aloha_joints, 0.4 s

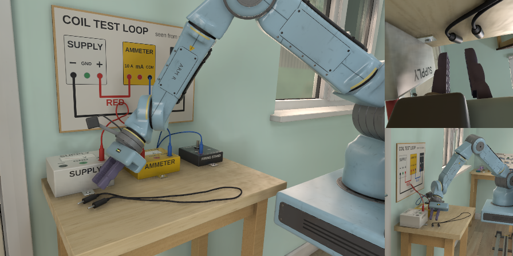R joints -59 50 -16 101 89 48 35, 406 527 40, -4 70 -71, -100 -6 0, 20. Torso joints 506. Camera -141 685 264, 79 -58 -19, -59 -81 4
[-1.031, 0.873, -0.287, 1.759, 1.562, 0.832, 0.619, 0.28, 0.506]

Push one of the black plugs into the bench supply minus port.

[-1.044, 0.934, -0.275, 1.704, 1.602, 0.814, 0.618, 0.28, 0.506]
